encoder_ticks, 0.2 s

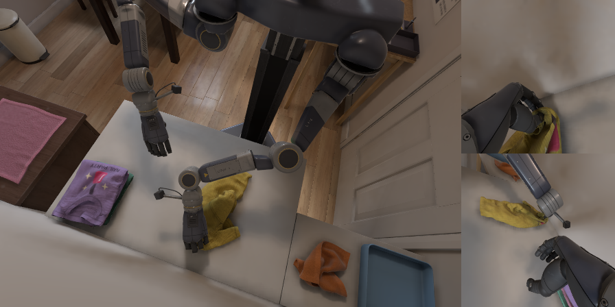R joints 83 103 -111 116 106 -30 -20, 403 -266 908, 0 0 -100, 76 65 0, 50, tips 15 14 124, 21 79 125, 4 79 125, -13 80 122, -28 81 109. L joints -20 63 -73 34 0 -76 97, 667 -39 818, 33 18 -93, -82 -44 -37, 1, tips 14 -42 122, 21 -58 125, 4 -58 124, -13 -54 122, -28 -56 109. Torso joints 548. Base. Camera 659 38 1615, -41 -9 -91, -37 92 7
2996,3217,782,3365,3252,1712,1820,50,15,14,124,21,79,125,4,79,125,-13,80,122,-28,81,109,1820,2765,1221,2439,2047,1181,3153,1,14,-42,122,21,-58,125,4,-58,124,-13,-54,122,-28,-56,109,548,0,0,2048

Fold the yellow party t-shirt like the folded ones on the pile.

2996,3217,782,3365,3252,1712,1820,50,15,15,124,21,79,125,4,78,125,-13,80,122,-28,81,109,1821,2765,1221,2440,2047,1180,3154,4,15,-37,123,21,-59,125,4,-60,124,-13,-60,122,-28,-62,109,548,0,0,2048
